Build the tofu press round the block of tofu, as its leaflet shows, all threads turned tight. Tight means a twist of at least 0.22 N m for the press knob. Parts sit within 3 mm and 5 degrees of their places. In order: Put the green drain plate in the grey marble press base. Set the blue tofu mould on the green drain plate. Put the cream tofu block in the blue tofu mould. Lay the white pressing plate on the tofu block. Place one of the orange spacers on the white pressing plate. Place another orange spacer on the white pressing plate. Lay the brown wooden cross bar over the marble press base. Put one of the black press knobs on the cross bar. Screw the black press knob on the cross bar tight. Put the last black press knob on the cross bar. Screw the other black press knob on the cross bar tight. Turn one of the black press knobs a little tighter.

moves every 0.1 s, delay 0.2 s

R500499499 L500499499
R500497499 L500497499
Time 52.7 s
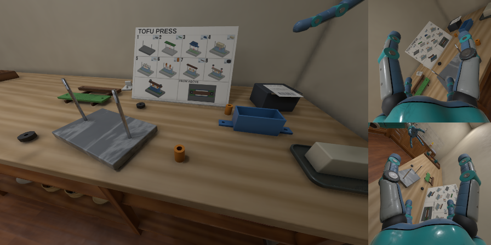C536 R542480309400506506506504600126t500427623i572500623m500572623r428500623e594534264 L415491286575507566566495425126t500573623i573500623m500427623r427500623e379532195 E495535

R500492499e509492497 L500492499e502495501
R500485500e514483495 L500486500e503489502
R501480499e514478495 L501480500e503484502
R500476499e512475497 L501476499e501481503
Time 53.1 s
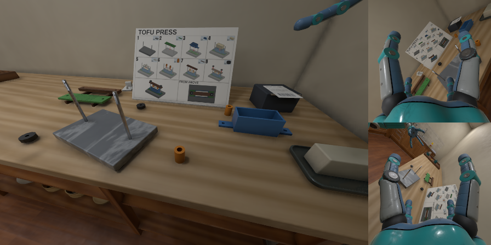C536 R542479309400506506506504600126t500427623i572500623m500572623r428500623e598534264 L415490286575507566566495425126t500573623i573500623m500427623r427500623e380533195 E495535

R500473500e511474499 L500473499e499479504
R500476500e508476499 L500475499e500480502
R500478499e506478497 L500478500e501481501
R500479499e505479497 L500480500e502481500
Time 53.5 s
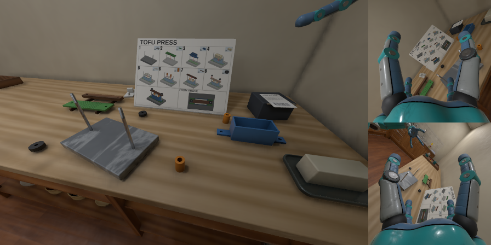C536 R542478310400506506506504600126t500427623i572500623m500572623r428500623e602531263 L415489286575507566566495425126t500573623i573500623m500427623r427500623e379533197 E495535

R500479499e505478498 L500479499e501480500
R500479500e505478498 L500478499e501481500
R500479500e505478498 L500478499e501481501
R500478499e504478498 L500479500e501481501
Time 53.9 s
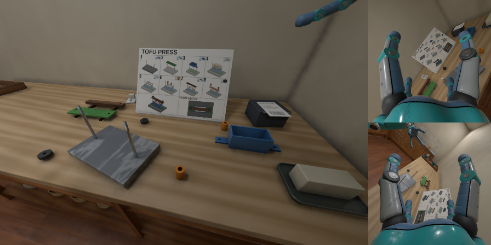C536 R542478310400506506506504600126t500427623i572500623m500572623r428500623e605532262 L415489286575507566566495425126t500573623i573500623m500427623r427500623e380534197 E495535

R503479498e505478497 L501479499e502481500
R505478498e506477498 L503477497e501480500
R504502497500500500500 L504501497e500504500
hold
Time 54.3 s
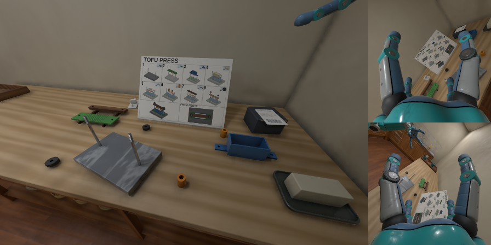C536 R542478309400507506506504600126t500427623i572500623m500572623r428500623e607530262 L415490286575507566566495425126t500573623i573500623m500427623r427500623e382534196 E495535

R506500498
hold
hold
R505499499
Re493503502
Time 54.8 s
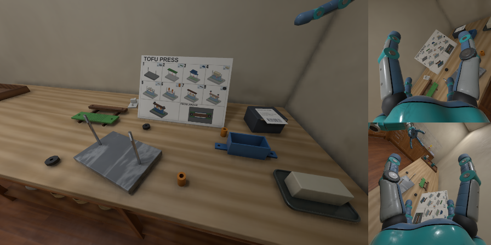C536 R542477309400506506506504600126t500427623i572500623m500572623r428500623e607530262 L415489286575507566566495425126t500573623i573500623m500427623r427500623e381534197 E495535

Re488505503
R501499500
hold
hold
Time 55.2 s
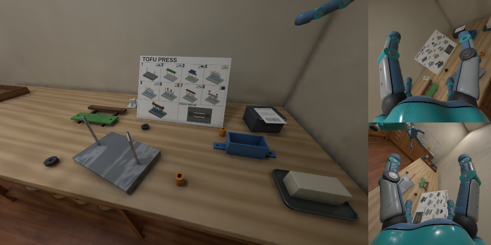C536 R542478309400506506506504600126t500427623i572500623m500572623r428500623e602531263 L415489286575507566566495425126t500573623i573500623m500427623r427500623e380534197 E495535

hold
hold
B500500501
B498500508
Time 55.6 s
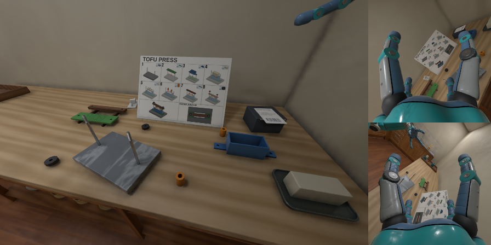C536 R542478309400506506506504600126t500427623i572500623m500572623r428500623e602531263 L415489286575507566566495425126t500573623i573500623m500427623r427500623e380534197 E495535

B496500522
B493500537
R499498498 L499498497 B490501549
B489502561
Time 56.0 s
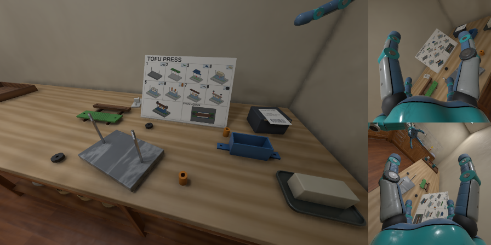C536 R542478309400506506506504600126t500427623i572500623m500572623r428500623e602531263 L415489286575507566566495425126t500573623i573500623m500427623r427500623e380534197 E495535

R499499500 B488503571
L500499500 B486504577
R500499499 L500499498 B485505582
B486507585
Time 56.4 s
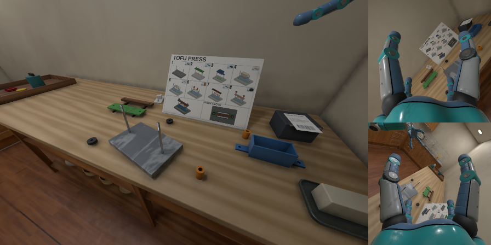C536 R541478309400506506506504600126t500427623i572500623m500572623r428500623e603531263 L414489286575507566566495425126t500573623i573500623m500427623r427500623e380534197 E495535

B488509584
B489509580
B492511571
B494512557
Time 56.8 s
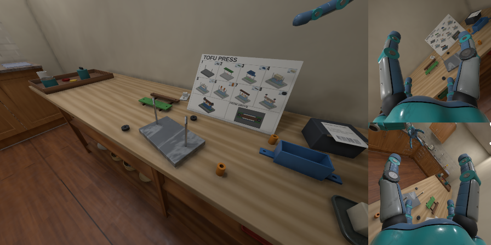C536 R541478310400506506506504600126t500427623i572500623m500572623r428500623e603531263 L414489286575507566566495425126t500573623i573500623m500427623r427500623e380534197 E495535

L500499501 B497514537
R500499501 L500499502 B499514521
hold
R503499499 L502498500
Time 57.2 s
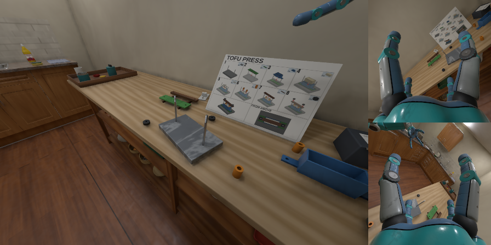C536 R541478309400506506506504600126t500427623i572500623m500572623r428500623e603531263 L414489286575507566566495425126t500573623i573500623m500427623r427500623e380534197 E495535

hold
hold
L500499500
R500499500
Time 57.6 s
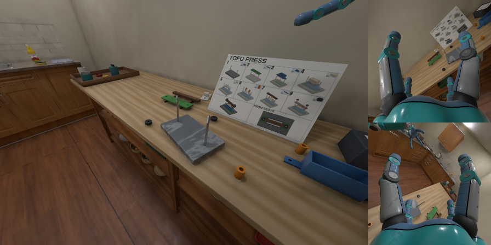C536 R542478309400506506506504600126t500427623i572500623m500572623r428500623e603531264 L415489286575507566566495425126t500573623i573500623m500427623r427500623e380534197 E495535

hold
hold
hold
B500500500
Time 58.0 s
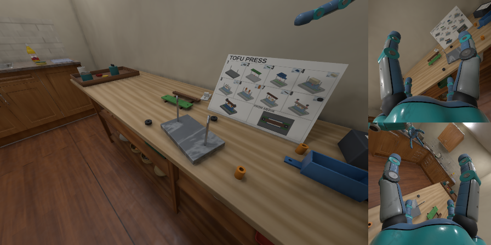C536 R542478309400506506506504600126t500427623i572500623m500572623r428500623e603531263 L415489286575507566566495425126t500573623i573500623m500427623r427500623e380534197 E495535

Re514495496
Re526489492
Re529486491
Re527485491
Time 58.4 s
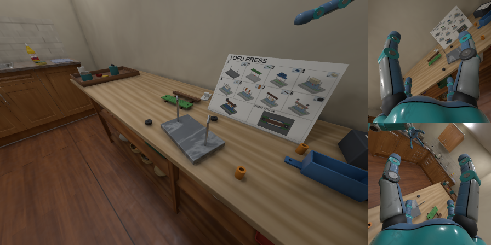C536 R542478309400506506506505600126t500427623i572500623m500572623r428500623e608529262 L415489286575507566566495425126t500573623i573500623m500427623r427500623e380533197 E495535

Re526484492
Re517488495
hold
hold
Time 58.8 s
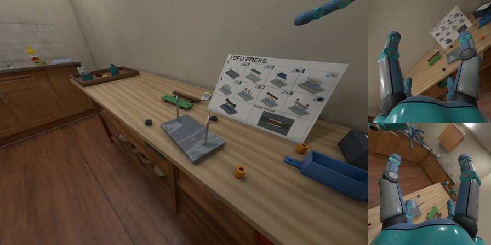C536 R542478309400506506506505600126t500427623i572500623m500572623r428500623e619523259 L415489286575507566566495425126t500573623i573500623m500427623r427500623e380534197 E495535

hold
B500500501
B501500505
R500498499 B503500513
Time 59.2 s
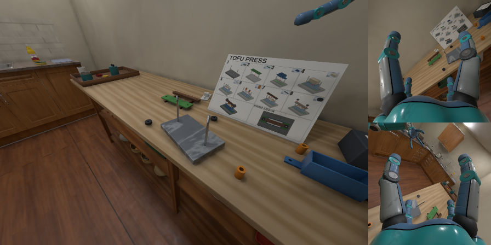C536 R542478309400506506506505600126t500427623i572500623m500572623r428500623e619522259 L415489286575507566566495425126t500573623i573500623m500427623r427500623e380534197 E495535

B504500523
B505501530
R499499500 L499499499 B507502537
B509502544
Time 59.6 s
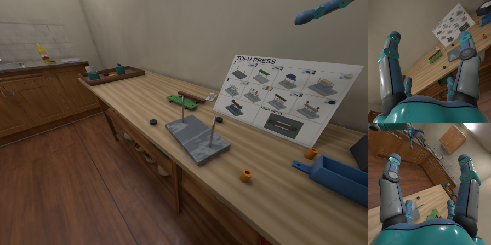C536 R542477309400506506506505600126t500427623i572500623m500572623r428500623e619523259 L415489286575507566566495425126t500573623i573500623m500427623r427500623e380534197 E495535

B509503549
B510504553
R500499499 B512506557
B512507561
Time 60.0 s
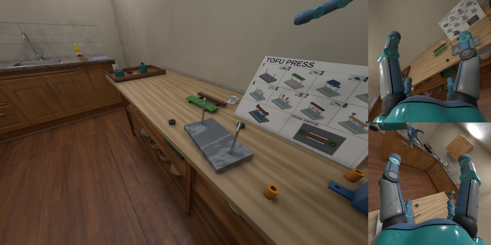C536 R541477309400506506506505600126t500427623i572500623m500572623r428500623e619523259 L414489286575507566566495425126t500573623i573500623m500427623r427500623e380534197 E495535

B512508563
B513510567
B514512566
R499499501 B513514563
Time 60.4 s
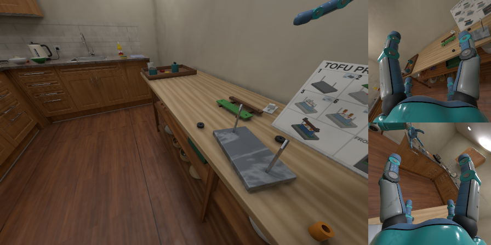C536 R541477309400506506506505600126t500427623i572500623m500572623r428500623e618523259 L414489286575507566566495425126t500573623i573500623m500427623r427500623e380534197 E495535

B513515563
B513517563
B512520560
B511521558
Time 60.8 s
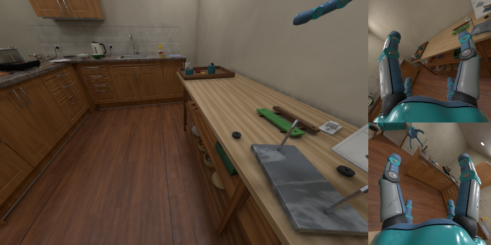C536 R541477310400506506506505600126t500427623i572500623m500572623r428500623e618523259 L414489286575507566566495425126t500573623i573500623m500427623r427500623e380534197 E495535

L499499499 B511523556
B511526551
B510528545
B510529540
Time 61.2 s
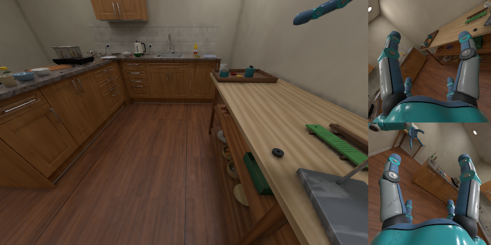C536 R541477310400506506506505600126t500427623i572500623m500572623r428500623e618523259 L414489286575507566566495425126t500573623i573500623m500427623r427500623e380534197 E495535

B510531534
B510532527
L500499500 B510533520
B510534515
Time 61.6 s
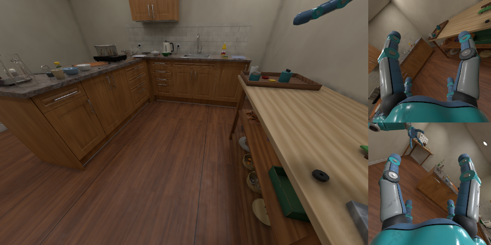C536 R541478310400506506506505600126t500427623i572500623m500572623r428500623e619522259 L414489286575507566566495425126t500573623i573500623m500427623r427500623e380534197 E495535

B509535506
L501499501 B508535498
R501498498
R501498496 B508536490
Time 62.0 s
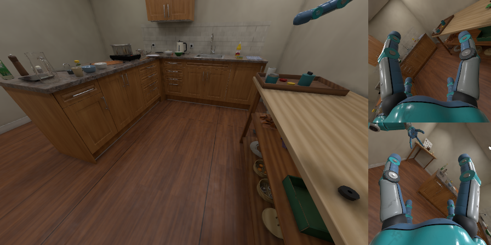C536 R541478310400506506506505600126t500427623i572500623m500572623r428500623e619522258 L414489286575507566566495425126t500573623i573500623m500427623r427500623e380533197 E495535

B514535486
B524535469
B533534453
R502501505 L501500505 B540532440
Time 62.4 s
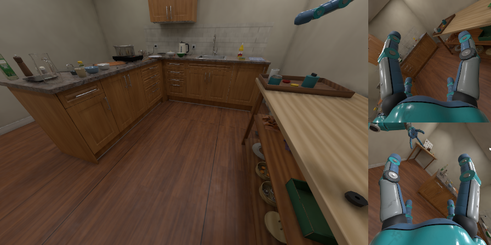C536 R541477309400506506506504600126t500427623i572500623m500572623r428500623e619523260 L414489286575507566566495425126t500573623i573500623m500427623r427500623e380534198 E495535

L501499502 B547531430
R500498498 B554528423
B560525417
R502500503 B566524411
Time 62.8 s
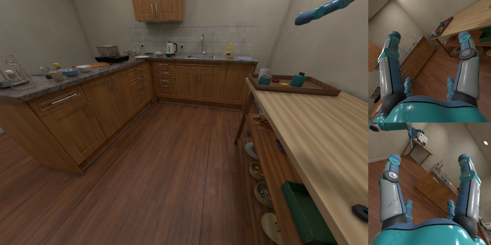C536 R542477309400506506506504600126t500427623i572500623m500572623r428500623e619523259 L415489286575507566566495425126t500573623i573500623m500427623r427500623e380534198 E495535

R501500501 L501499502 B569522408
B572518406
B572515407
B573512406
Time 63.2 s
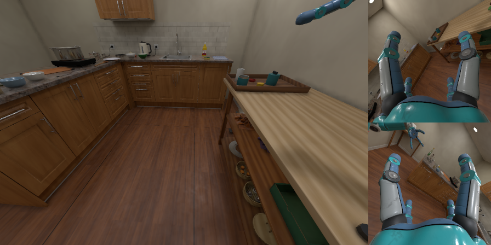C536 R542477309400506506506505600126t500427623i572500623m500572623r428500623e619523259 L415489286575507566566495425126t500573623i573500623m500427623r427500623e380534198 E495535

B570510408
B567507412
B562505417
R502499500 B556502423
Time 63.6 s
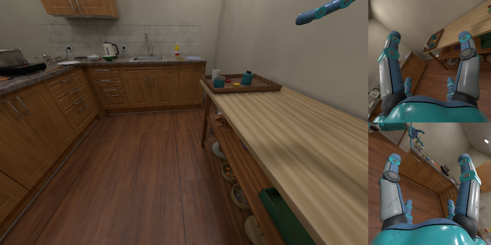C536 R542477309400506506506505600126t500427623i572500623m500572623r428500623e619523259 L415489286575507566566495425126t500573623i573500623m500427623r427500623e380534198 E495535

B548500431
B541498445
L501499497 B532497461
R500499499 L501499497 B523495475
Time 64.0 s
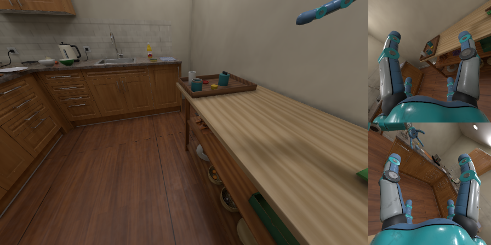C536 R542478309400506506506505600126t500427623i572500623m500572623r428500623e619522258 L415489286575507566566495425126t500573623i573500623m500427623r427500623e380533197 E495535

L500498496 B513494487
R499498497
hold
L500498497
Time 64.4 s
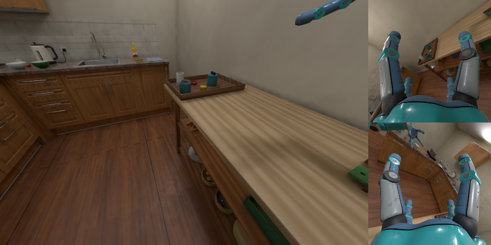C536 R542478309400506506506505600126t500427623i572500623m500572623r428500623e619522258 L415489286575507566566495425126t500573623i573500623m500427623r427500623e380533197 E495535

hold
hold
hold
hold
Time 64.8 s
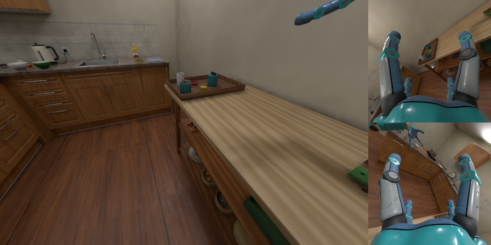C536 R542478309400506506506505600126t500427623i572500623m500572623r428500623e619522258 L415489286575507566566495425126t500573623i573500623m500427623r427500623e380533196 E495535

R500498498
hold
hold
B500500500 E495499
